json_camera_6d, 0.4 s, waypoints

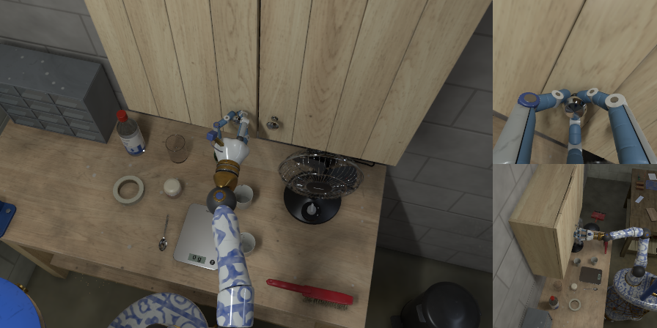R -21 -129 1277, 16 -88 45, 99 14 -8, 12, tips 0 -16 143, 10 6 141, -12 7 142. Camera 1616, -1 -46 -89
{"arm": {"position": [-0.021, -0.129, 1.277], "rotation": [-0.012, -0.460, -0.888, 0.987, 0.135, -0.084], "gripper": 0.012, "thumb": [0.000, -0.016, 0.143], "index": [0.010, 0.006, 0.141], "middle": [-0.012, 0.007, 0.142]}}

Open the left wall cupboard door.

{"arm": {"position": [-0.023, -0.117, 1.270], "rotation": [-0.011, -0.462, -0.887, 0.982, 0.163, -0.097], "gripper": 0.008, "thumb": [0.000, 0.007, 0.129], "index": [-0.012, -0.008, 0.124], "middle": [0.012, -0.008, 0.124]}}
